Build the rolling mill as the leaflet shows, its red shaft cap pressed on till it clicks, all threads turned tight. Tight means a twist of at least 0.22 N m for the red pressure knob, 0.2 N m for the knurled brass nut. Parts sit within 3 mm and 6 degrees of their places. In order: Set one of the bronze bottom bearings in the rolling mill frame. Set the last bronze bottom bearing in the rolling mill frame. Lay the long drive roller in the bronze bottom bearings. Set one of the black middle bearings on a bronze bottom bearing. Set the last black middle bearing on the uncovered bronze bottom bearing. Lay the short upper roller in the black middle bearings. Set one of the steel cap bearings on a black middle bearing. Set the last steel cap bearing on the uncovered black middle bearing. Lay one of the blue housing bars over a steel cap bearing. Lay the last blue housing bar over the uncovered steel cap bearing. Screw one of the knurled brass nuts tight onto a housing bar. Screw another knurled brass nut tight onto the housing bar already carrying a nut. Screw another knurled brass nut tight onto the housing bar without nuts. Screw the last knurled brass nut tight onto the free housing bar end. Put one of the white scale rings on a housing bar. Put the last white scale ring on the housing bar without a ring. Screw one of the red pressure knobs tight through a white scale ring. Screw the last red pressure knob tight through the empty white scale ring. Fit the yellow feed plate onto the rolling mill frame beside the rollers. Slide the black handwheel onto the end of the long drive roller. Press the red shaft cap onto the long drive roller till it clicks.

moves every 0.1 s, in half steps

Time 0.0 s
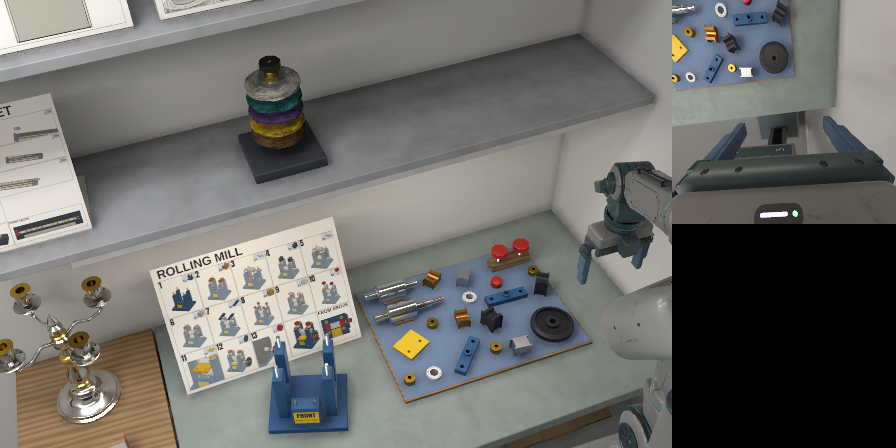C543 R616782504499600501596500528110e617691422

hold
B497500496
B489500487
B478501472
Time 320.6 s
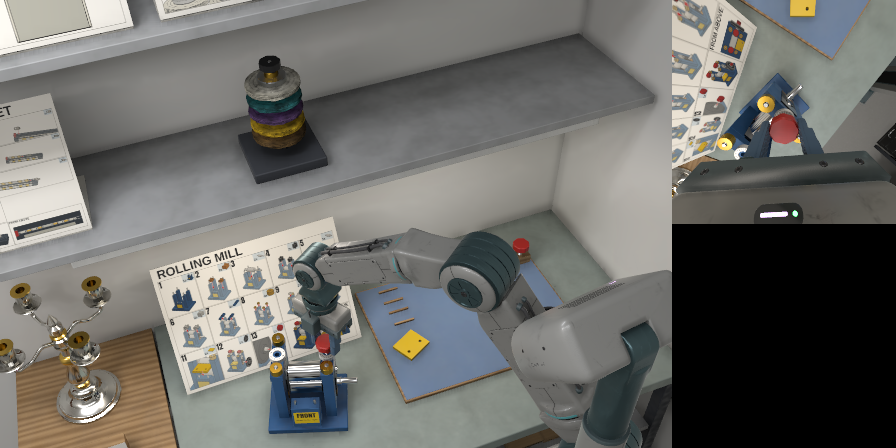C543 R475808486499600500578500438038e540711441

R502500500502620500500
R500500498502612500500
R500500498502572500500
R500500498502530500500
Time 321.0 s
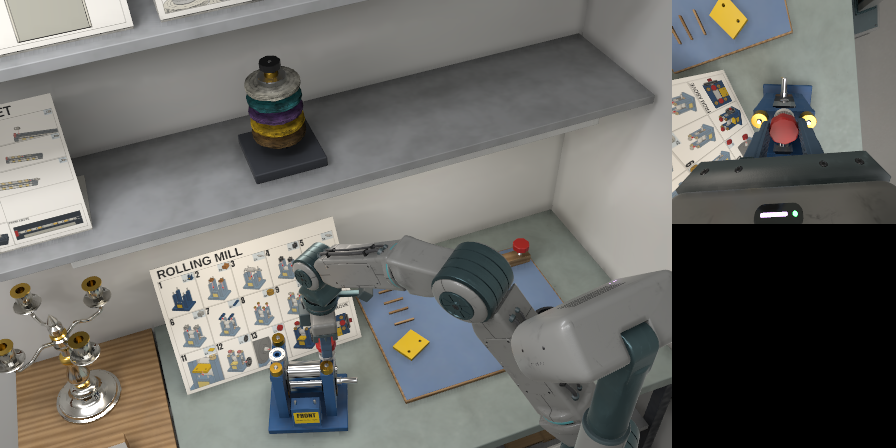C543 R475808486499600500511500401038e537711437

hold
hold
R502502500500500500510
R500502500500492500505
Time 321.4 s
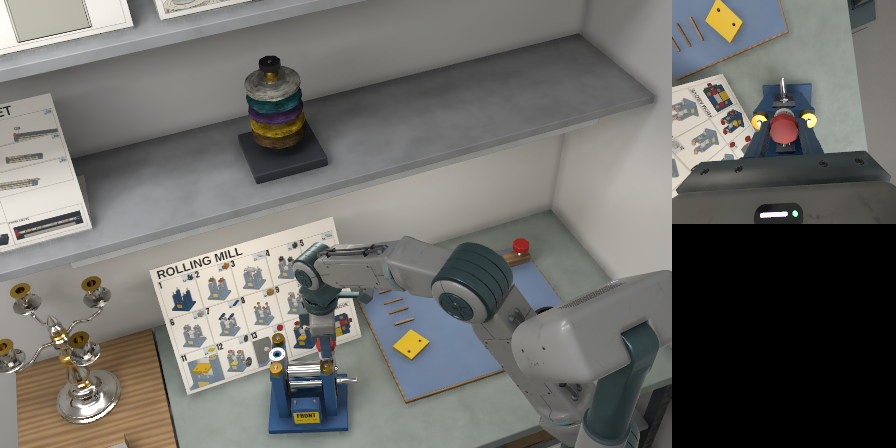C543 R475808486499600500505500400038e537711437

R500502500500454500500
R500502500500410500500
R500502500500386500500
R500502500500380500500
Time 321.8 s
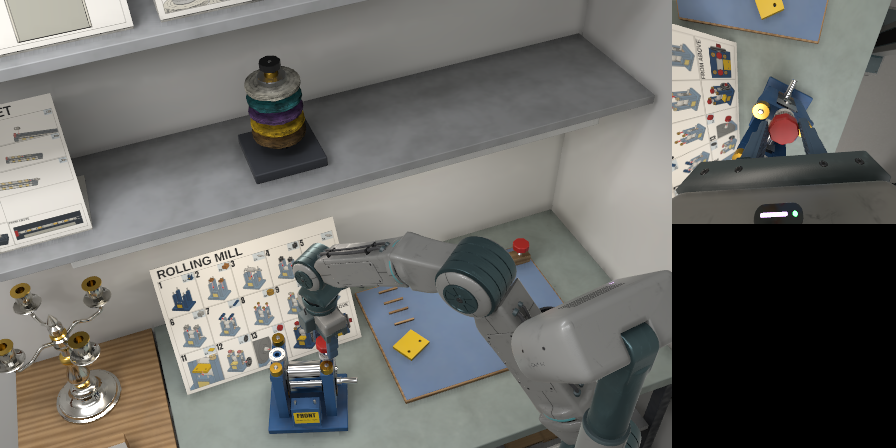C543 R475808486499600500552500415043e538711440

R502500500500380500500
R502500500500382500500
R500500500500382500500e520500531
R500500500500382500500
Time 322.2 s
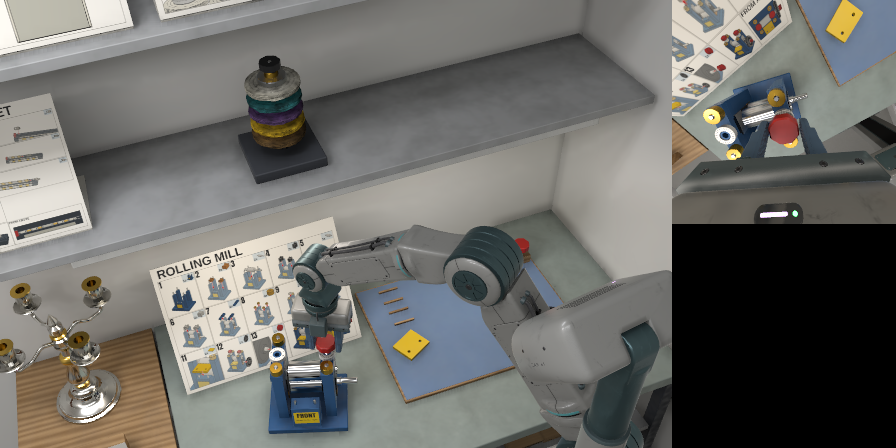C543 R475809486499600500600501491043e542711445

R500500500500382500500
R500500500500382500500
R500500500500382500500
R502498502500382500500
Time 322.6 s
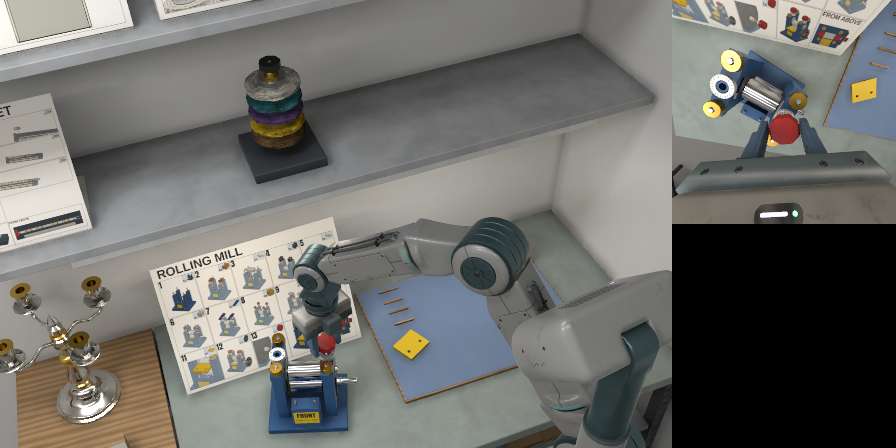C543 R475809486499600500581501559043e545711450

R502498500500382500500
R500500500500382500500
R500502500500382500500
R500500500500382500500
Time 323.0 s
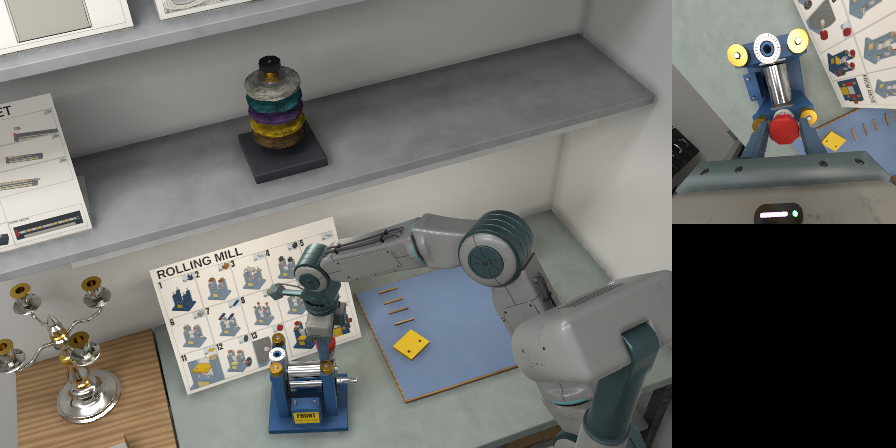C543 R475809486499600500512500599043e549712456

R500500500500382500500
R500498500500382500500
R500500500500382500500
R500500500500382500500
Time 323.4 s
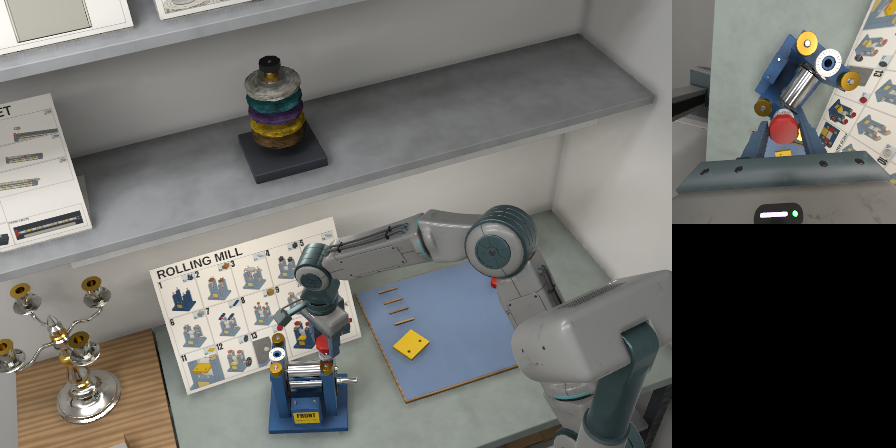C543 R475808486499600500428500569043e552714461

R500500500500382500500
R500500500500382500500
R500500500502382500500e519520537
R500500498500382500500
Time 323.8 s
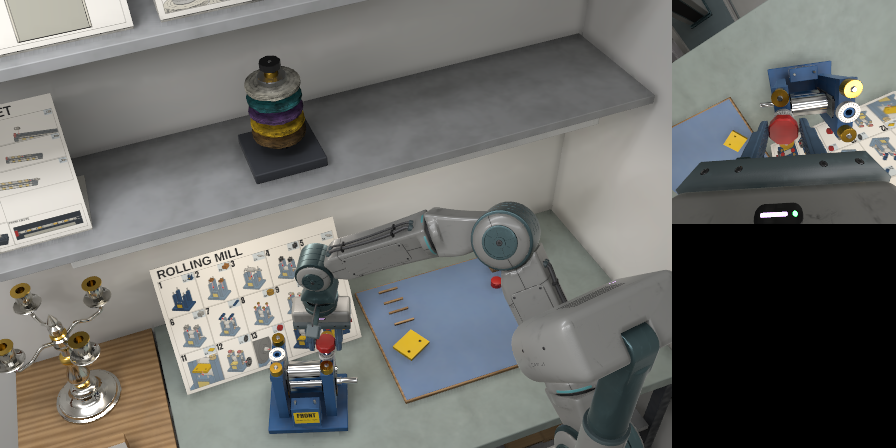C543 R475808486499600500400499504043e555718468

R502500500500382500500
R500500500500390500460
R500500500500428500460
R500500500500470500490
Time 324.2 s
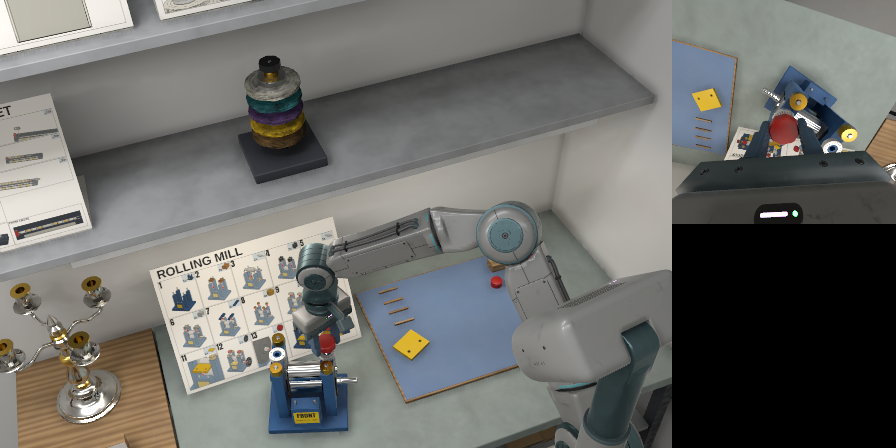C543 R475808486500600500421500438038e558722474

R500500500500494500490
R500500500500508500490
R500500500500546500500
R500500500500588500500
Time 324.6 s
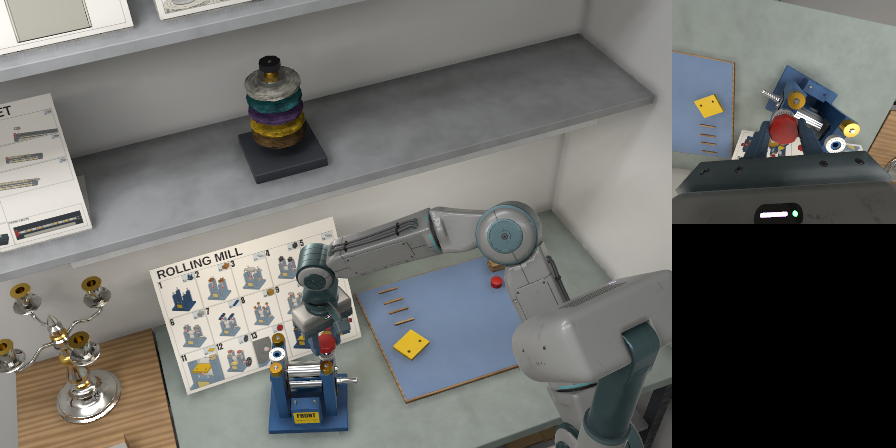C543 R475808486500600500412500452038e557721473

R500500500500614500500
R500500500500618500500
R500500500500618500500
R500500500500618500500
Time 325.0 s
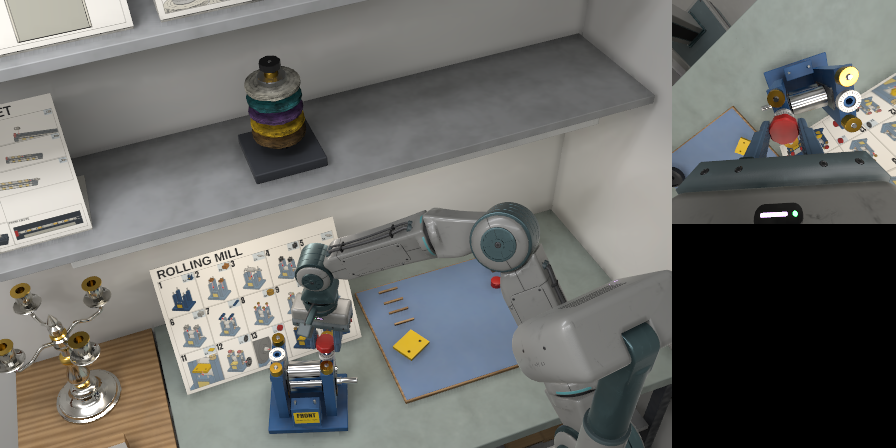C543 R475808486500600500405500531038e554717467

R500500500500618500500
R500500500500618500500
R500500500500618500500
R500500500500618500500
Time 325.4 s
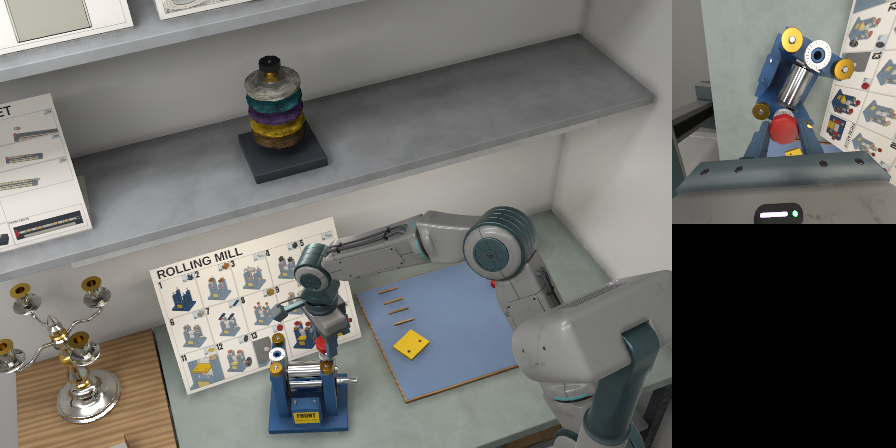C543 R475808486499600500458500591038e551714460

R500500500500618500500
R500500500500618500500
R500500500500620500500
R500500500500618500500
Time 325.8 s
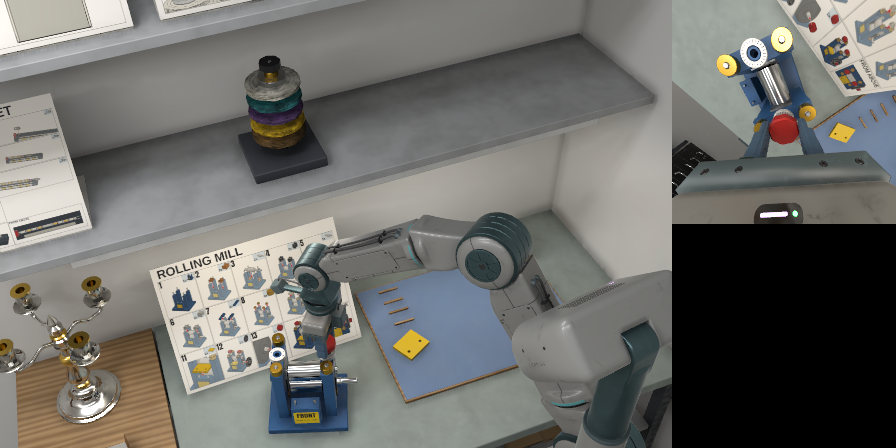C543 R475808486499600500529500596038e547712454

R500500500500618500500
R500500500500618500500
R500500500500618500500
R500500500500618500500
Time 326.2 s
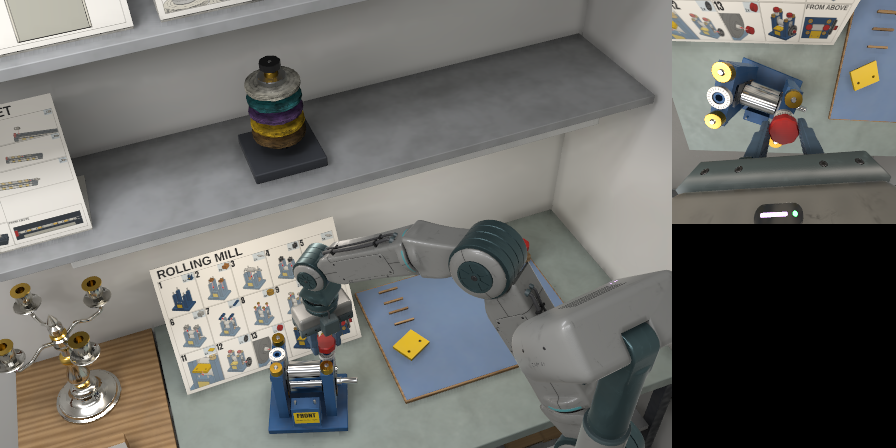C543 R475809486499600500590501544038e544711449

R500500500500618500500
R500500500500618500500e488498479
R500500500500618500500
R500500500500618500500
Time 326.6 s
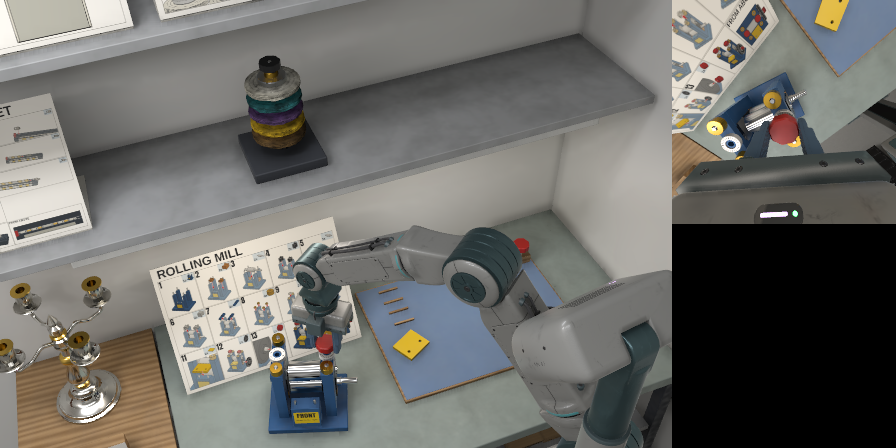C543 R475809486499600500589501455038e541711444

R500500500500618500500
R500500500500620500500
R500500500500620500500
R500500500500610500500
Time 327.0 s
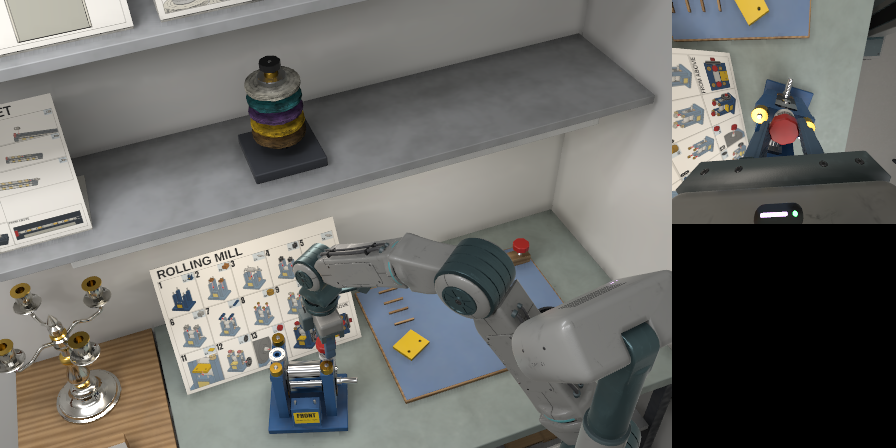C543 R475809486499600500527500404038e538711439

R500500500500572500500
R500500500500530500500
hold
hold
R500500500500500500510
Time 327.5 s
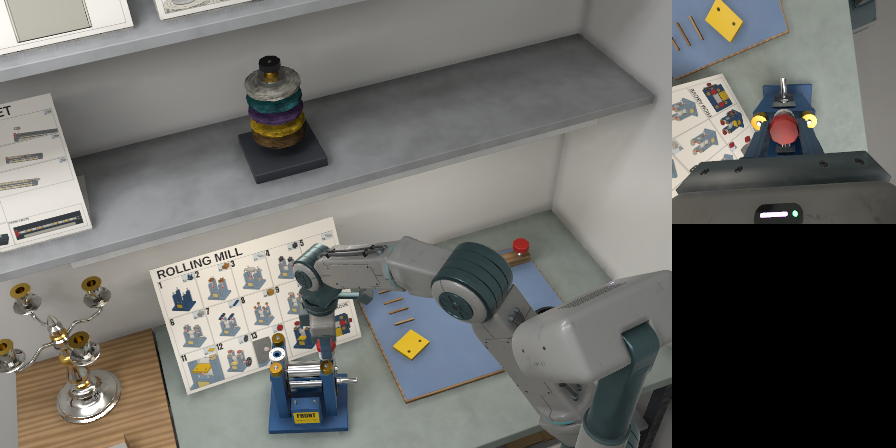C543 R475809486499600500506500400038e537711437

R500500500500500500505
hold
hold
R502500500500492500500
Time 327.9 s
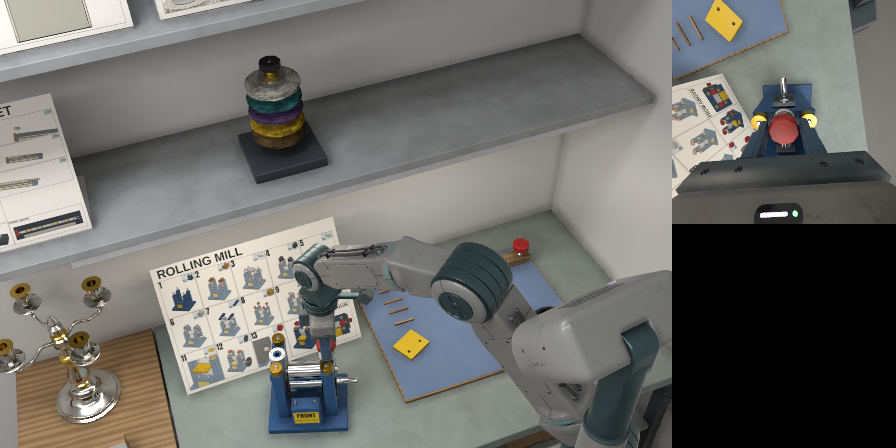C543 R475809486499600500506500400043e537711437

R500500500500454500500
R500500500500412500500
R500500500500388500500
R502500500500382500500
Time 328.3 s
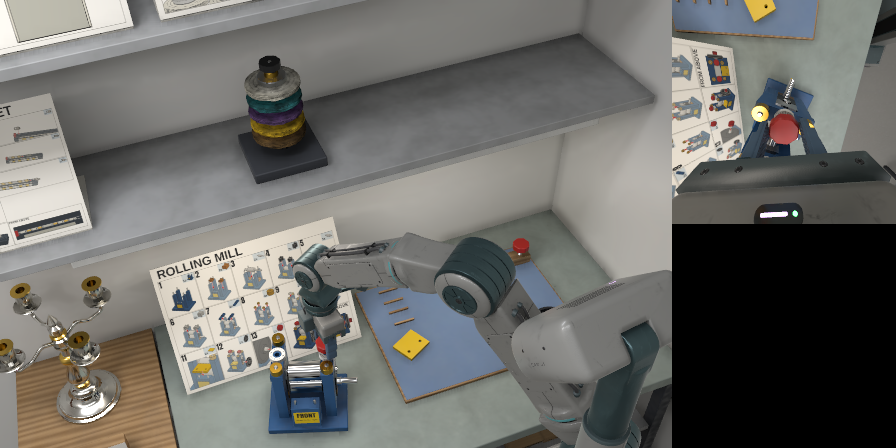C543 R475809486499600500553500415043e539711440

R500500500500382500500
R500500500500382500500
R500500500500382500500
R500500500500382500500
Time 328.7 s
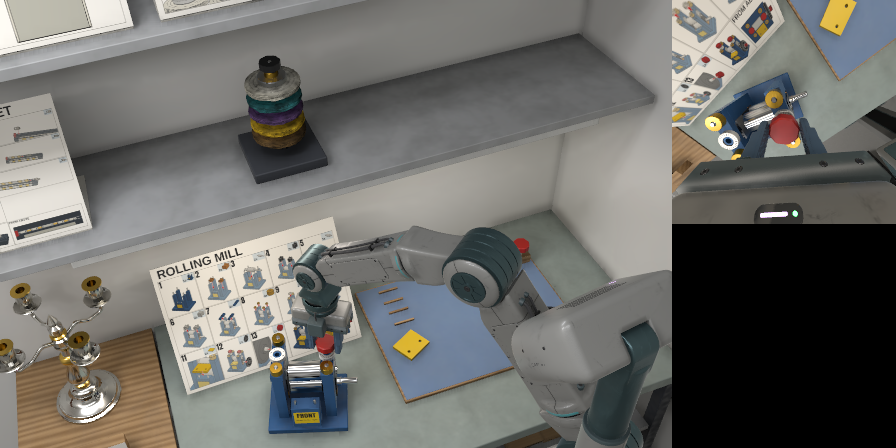C543 R475809486499600500598501481043e542711445

R500500500500382500500
R500500500500382500500
R500500500500382500500
R500500500500382500500
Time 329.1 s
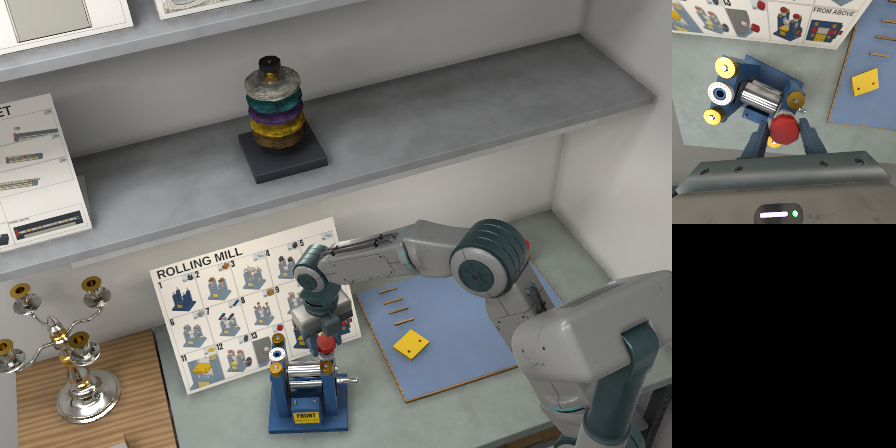C543 R475809486499600500586501550043e545711450

R500500500500382500500
R502500500500382498500e520508533
R502500498500382498500
R500500500500382500500
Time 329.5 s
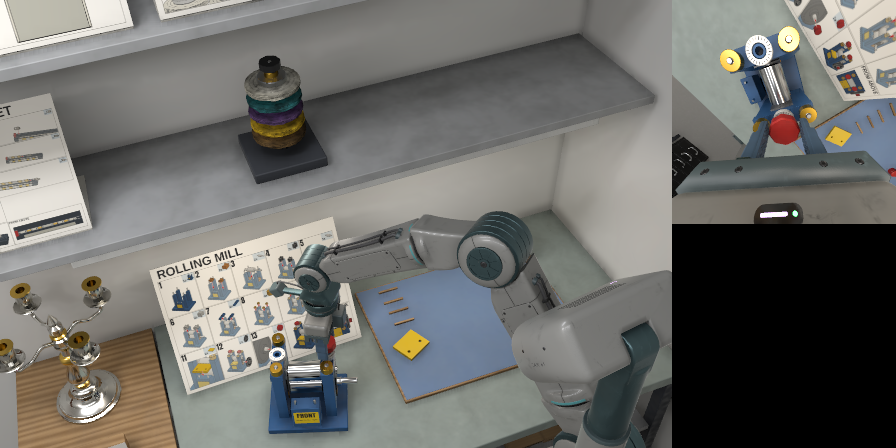C543 R475809486500600500522500598043e549713456

R500498500500382500500
R500498500500382500500
R500500500500382500500
R500500500500382500500
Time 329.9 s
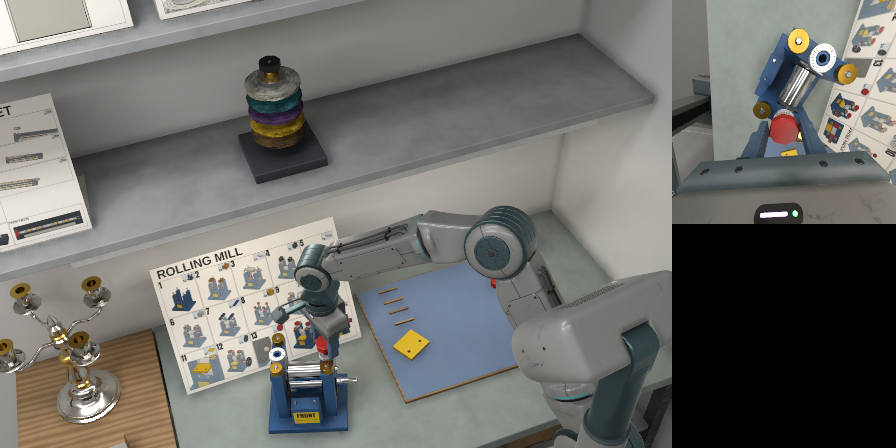C543 R475809486499600500443500582043e552715462

R500500500500382500500
R500500500500382500500
R500500500500382500500
R502500500500382500500
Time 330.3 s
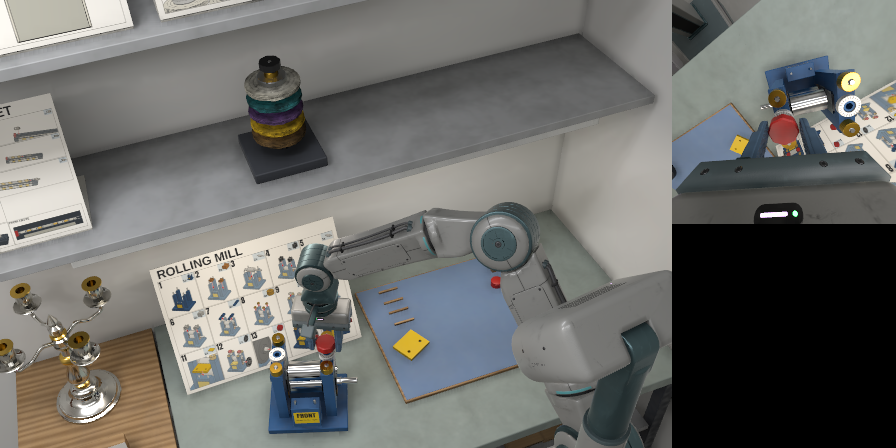C543 R475809486499600500401499515043e555718468

R502500500500382500500
R500500500500390500460
R500500500500428500460
R500500500500470500460
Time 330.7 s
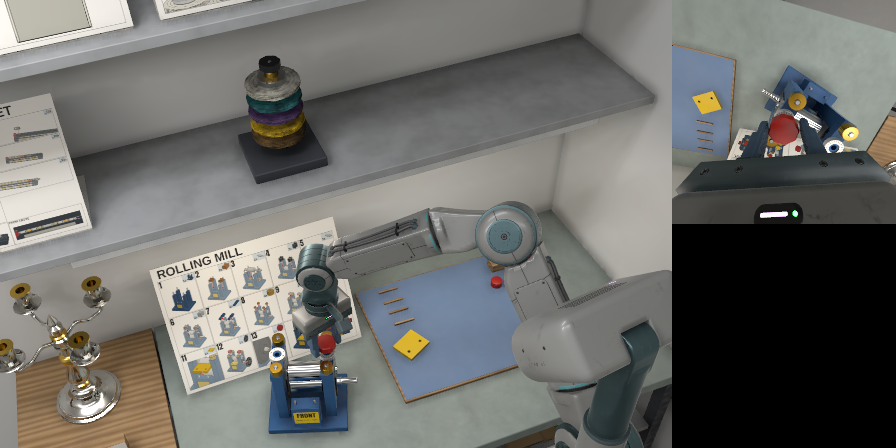C543 R475809486500600500421499438043e557722474

hold
hold
R500500500500500500461
R500500500500508500500
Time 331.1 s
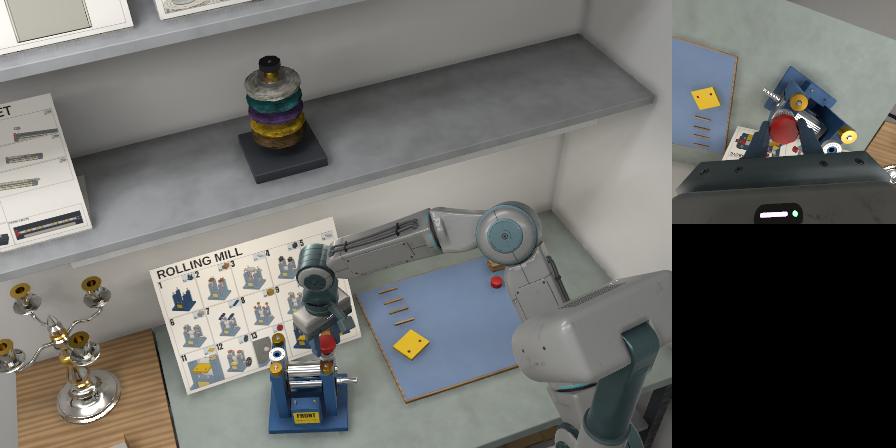C543 R475809486500600500423500436038e557722474

R500500500500546500500
R500500500500588500500e490486480
R500502500500612500500
R500502500500618500500
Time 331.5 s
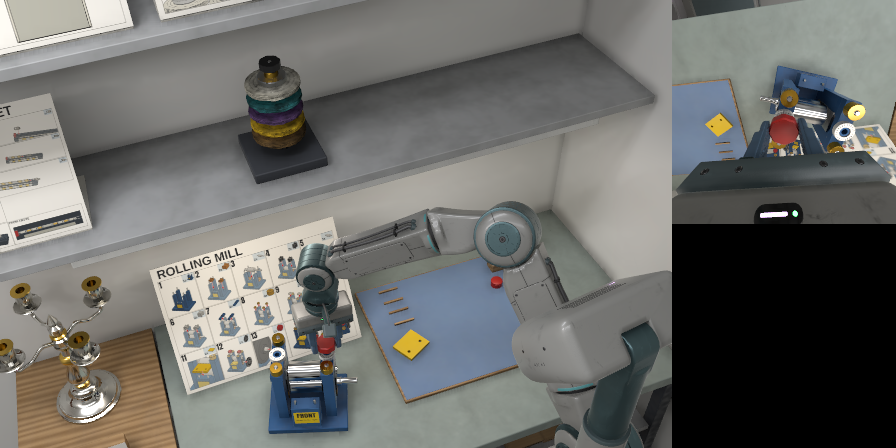C543 R475809486499600500402499481038e556719470

R500502500500618500500
R500502500500618500500
R500502500500618500500
R500502500500618500500
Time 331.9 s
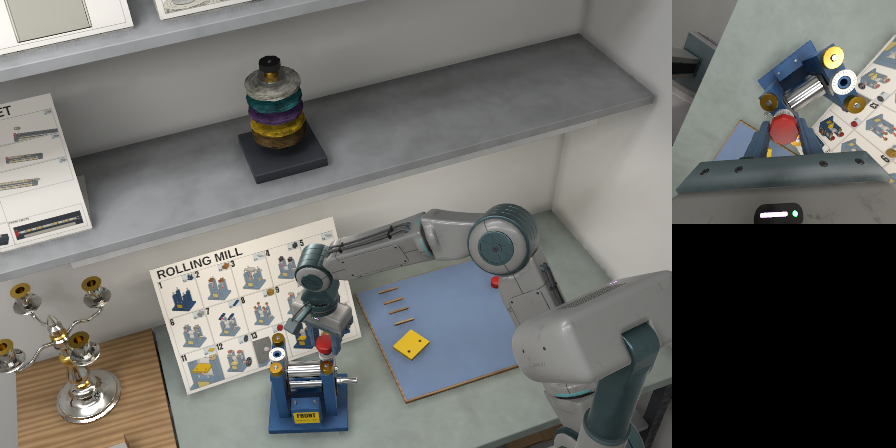C543 R475809486499600500419500559038e553715463

R500502500500618500500
R500502500500620500500
R500502500500620500500
R500502500500618500500
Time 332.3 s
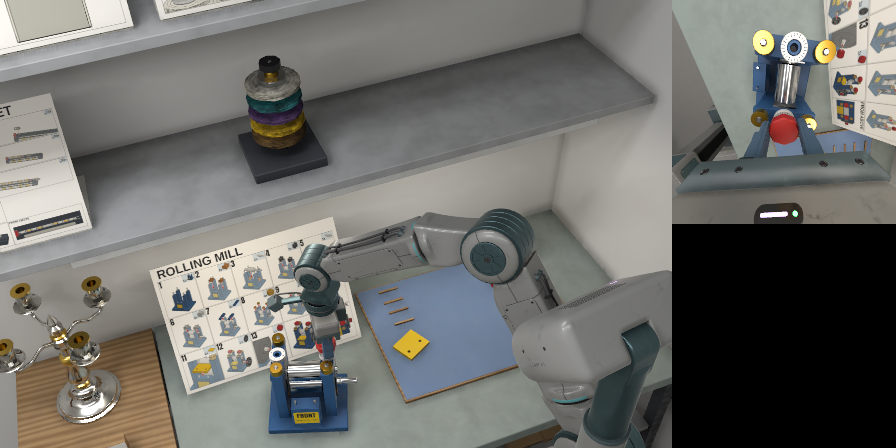C543 R475809486499600500489500599038e549713457

R500502500500618500500
R500502498500618500500
R500502498500618500500
R500502498500618500500
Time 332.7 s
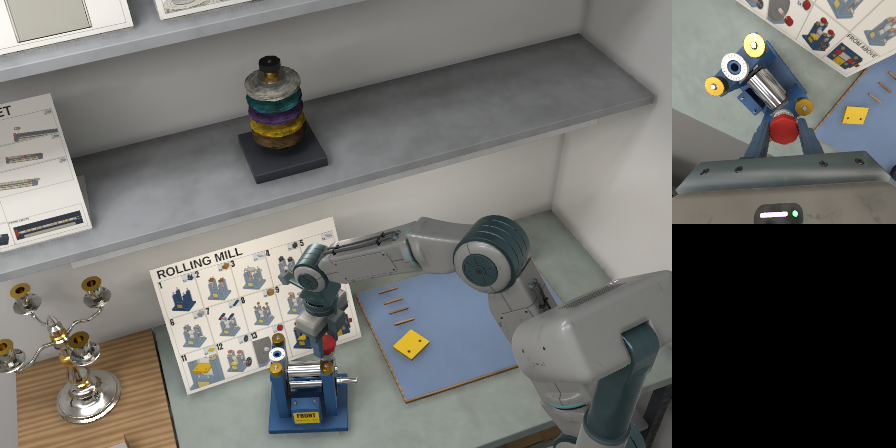C543 R475809486499600500565500576038e546712451

R500502498500618500500
R500502498500618500500
R500502498500618500500
R500502498500618500500
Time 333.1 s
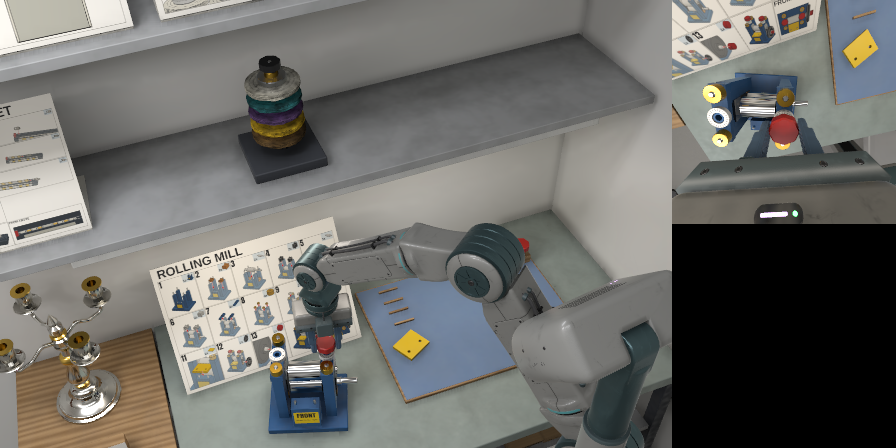C543 R475809486499600500600501504038e542711446

R500502498500618500500
R500502498500618500500e487498481
R500502498500618500500
R500502498500618500500
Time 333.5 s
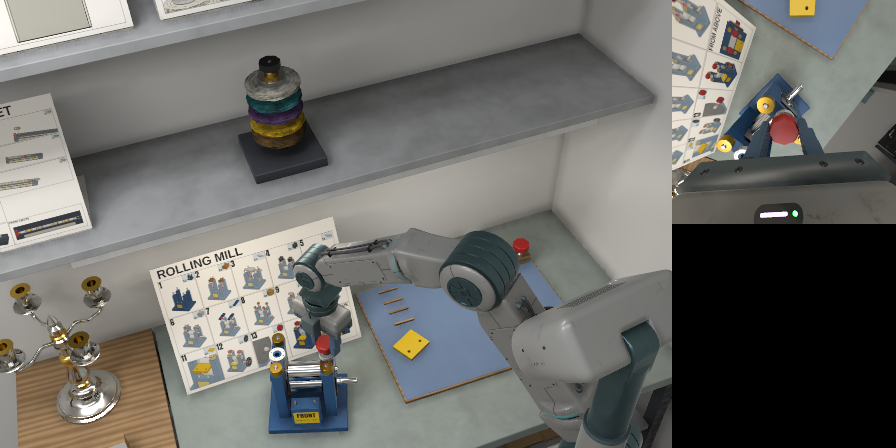C543 R475809486499600500578500437038e540711442

R500502498500618500500
R500502498500610500500
R500502500500572500500
R500500500500530500500
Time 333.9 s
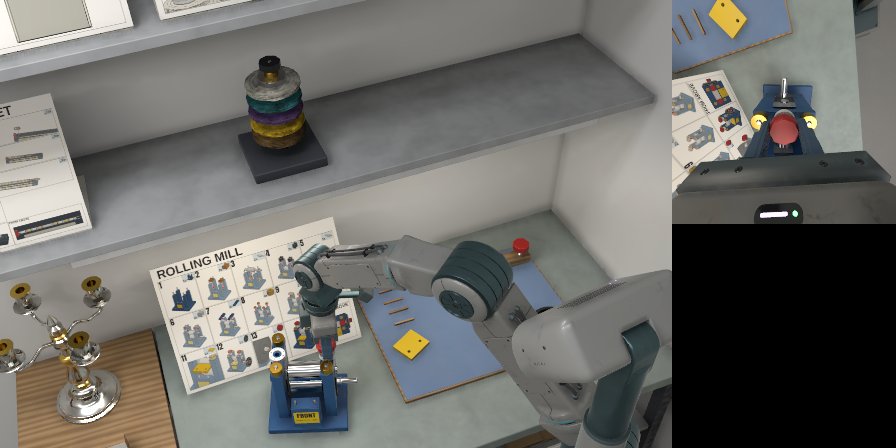C543 R475809486499600500511500401038e537711438

hold
hold
R500500498500500500510
R500500498500500500505
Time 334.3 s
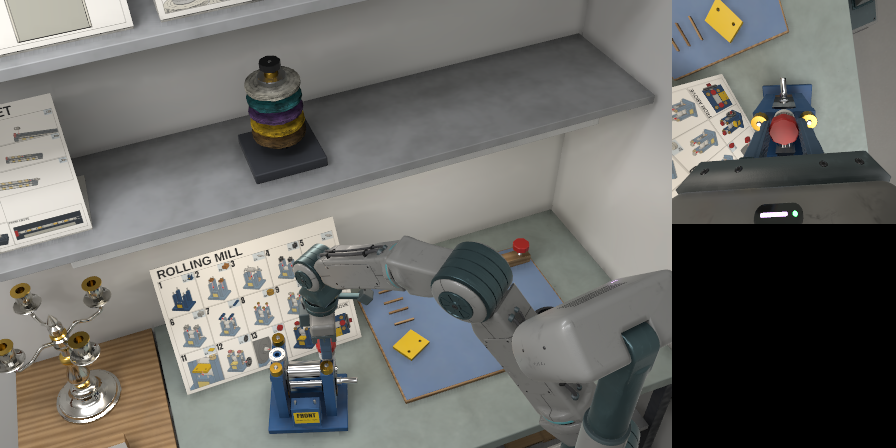C543 R475809486499600500505500400038e537711437

hold
R500500502
R500500502500492500500
R500500500500454500500
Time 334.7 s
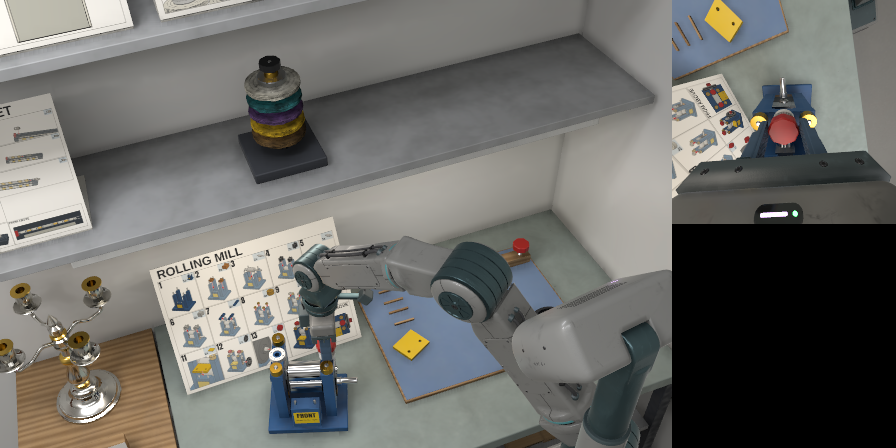C543 R475809486499600500507500400043e537711437

R500500500500412500500
R502500500500386500500
R502500500500382500500
R500500500500382500500
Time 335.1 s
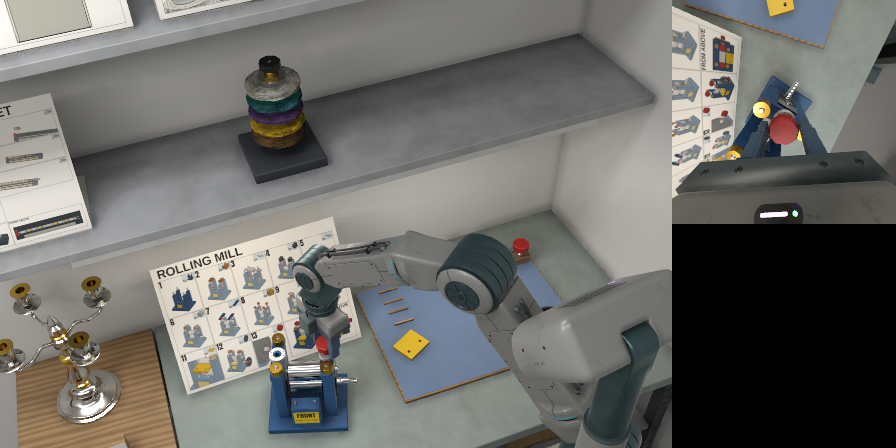C543 R475809486499600500569500428043e539711441

R500500500500382500500
R500500500500382500500
R500500500500382500500
R500500500500382500500
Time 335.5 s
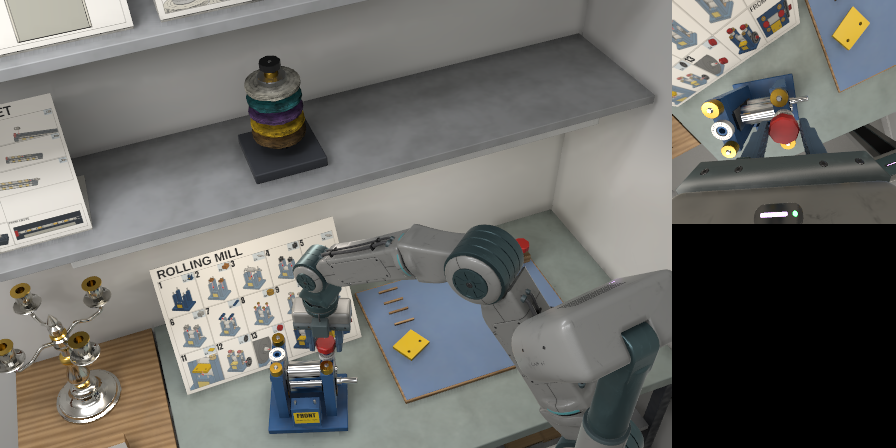C543 R475809486499600500600501491043e543711446

R500500500500382500500
R500500500500382500500
R500500500500382500500
R500500500500382500500
